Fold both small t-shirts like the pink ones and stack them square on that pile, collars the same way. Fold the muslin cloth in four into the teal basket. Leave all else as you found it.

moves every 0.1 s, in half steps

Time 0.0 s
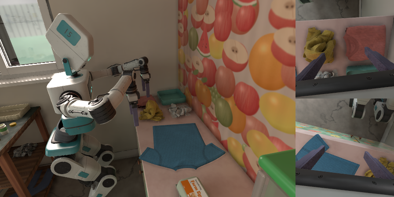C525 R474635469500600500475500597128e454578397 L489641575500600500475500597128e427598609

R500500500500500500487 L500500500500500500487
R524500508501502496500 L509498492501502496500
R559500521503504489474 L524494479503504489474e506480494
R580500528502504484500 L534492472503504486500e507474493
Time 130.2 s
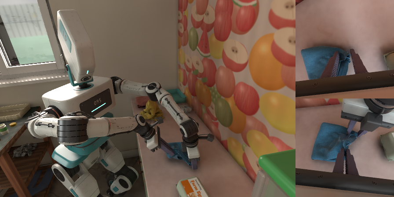C525 R524659420560579510499514401006e442573360 L549672414516596521498521402038e506591466

L501502510
L501502510500500500492
L500502508
L501502510500500500490
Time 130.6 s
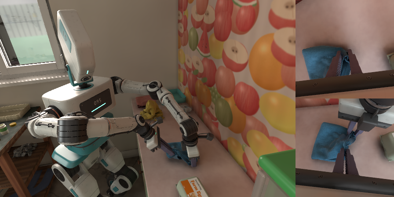C525 R524659420560579510499514401006e442573360 L549673416516597520498521402022e508590468

L501502513500500500490
L500502514500500500494
L500502508500500500494
hold
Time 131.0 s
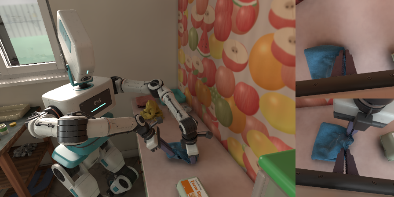C525 R524659420560579510499514401006e442573360 L549672418516597520498521402006e510589471

hold
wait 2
L501502501
R500498500500500503500 L503488503497500500500
R500498500497500506500 L504474504493500501500e509474524
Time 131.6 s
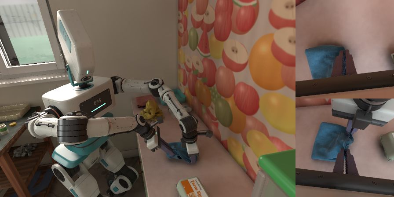C525 R524658420559580510499513401006e442573360 L550671418516597518498519402006e510588472

R501496501496500507500 L504466504490500501490e511466528
R500496500496500507500 L504464504492500500500
R500496500494498508500 L504464504492500500500
R501496501493498513500 L504466504490500501500
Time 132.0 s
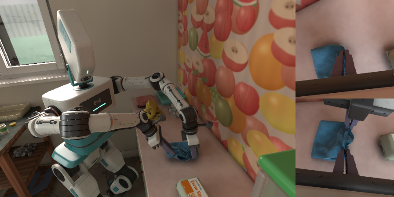C525 R524658420554584507499509400006e443570363 L551663419516598511498512401005e513582479

R501496504493500515500 L503466506487500501500
R500496506494500514500e511488526 L503468506489500500500
R499496504 L501480504493500501500
hold
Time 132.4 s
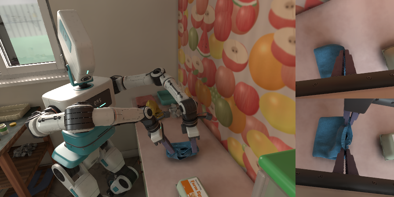C525 R524657421547588504498505400006e445568368 L551657421515599505498505400005e514578486

hold
hold
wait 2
R501474518497500500500 L501472518497500500500
R502446537493500501500 L502444537496500499500
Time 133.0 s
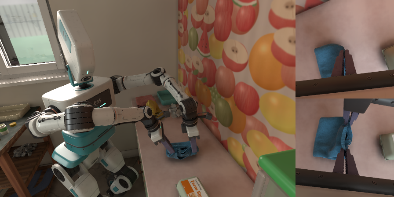C525 R524655422547588504498505400006e445567369 L551655422515599504498505400005e515577489

R501434547490500501500 L502432545493498498500e503458564
R501438544492500500500 L501438547494498500500e499462562
R502446548 L500446552e497470561
R500456558 L500456558e497480558
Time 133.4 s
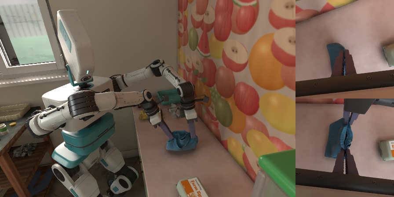C525 R524641433547588499498500400006e447560378 L552641433516599500499500400005e515569503

R502462562 L500460561e495482561
R502460559 L502462559e493484556
R498456547500496500500 L499456548500498500500e491482545
R495452532500494500500 L494452537500496500500e489480532
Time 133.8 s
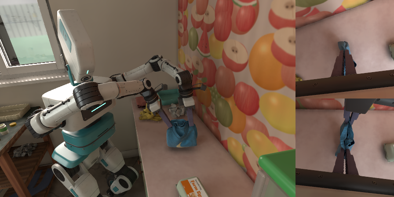C525 R524632445547588499499499400006e448557387 L552632445516599500499500400005e514565515

R495450524501494499500 L494450531501494501500e488480522
R494450520501492499500 L494450528501490501500
R487456496499482501500 L484458512500482503500
R484464471499474504500 L476464495499474504500
